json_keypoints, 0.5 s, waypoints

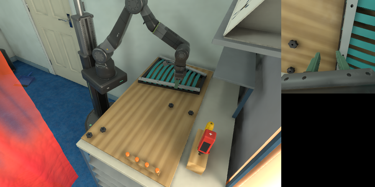R 582 196 93, -1 0 -100, -62 78 1, 42. Base. Camera 1010 -538 745, -53 52 -67, 69 72 1
{"arm": {"points": [582.3, 195.9, 213.1, 600.9, 172.1, 92.8, 562.3, 220.9, 93.3]}, "base": [0.0, 0.0, 0.000]}

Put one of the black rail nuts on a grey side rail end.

{"arm": {"points": [643.1, 83.5, 205.6, 667.1, 63.8, 85.6, 618.8, 102.8, 85.6]}, "base": [0.1, -0.1, 0.000]}
